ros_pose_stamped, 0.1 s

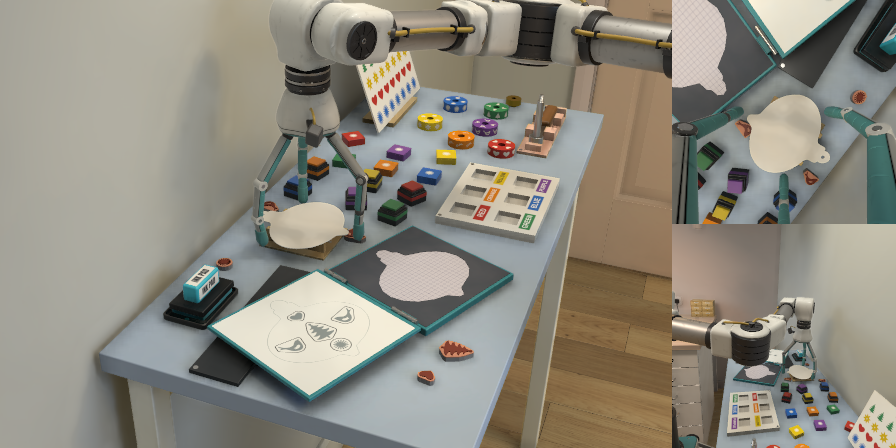R 649 -62 29, 1 1 -100, 100 3 1, 138, tips 0 -75 199, 65 38 200, -65 38 199. Base. Camera 169 902 648, 36 -79 -50, -91 -41 0
pose: {position: {x: 0.6486, y: -0.0621, z: 0.0290}, orientation: {x: 0.696, y: 0.718, z: 0.005, w: 0.000}}
gripper: {position: 0.1379}
thumb: {thumb_x: 0.0000, thumb_y: -0.0753, thumb_z: 0.1994}
index: {index_x: 0.0650, index_y: 0.0378, index_z: 0.1998}
middle: {middle_x: -0.0654, middle_y: 0.0377, middle_z: 0.1993}
base: {forward: 0.0000, left: 0.0000, turn_left: 0.000}

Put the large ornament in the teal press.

pose: {position: {x: 0.6486, y: -0.0621, z: 0.0289}, orientation: {x: 0.696, y: 0.718, z: 0.005, w: 0.000}}
gripper: {position: 0.1319}
thumb: {thumb_x: 0.0000, thumb_y: -0.0693, thumb_z: 0.1994}
index: {index_x: 0.0610, index_y: 0.0348, index_z: 0.1998}
middle: {middle_x: -0.0604, middle_y: 0.0347, middle_z: 0.1993}
base: {forward: 0.0001, left: 0.0000, turn_left: 0.000}
